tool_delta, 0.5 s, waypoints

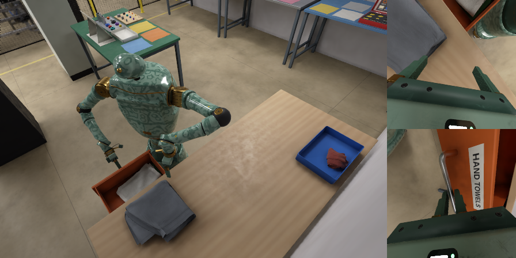R -591 1274 781, 45 71 -54, 45 -71 -54, 15. L -182 1034 635, 0 100 -7, 29 7 95, 110. Base. Camera 1975, -5 75 66, 100 6 0

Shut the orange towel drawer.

R500512512500500500485 B500500500
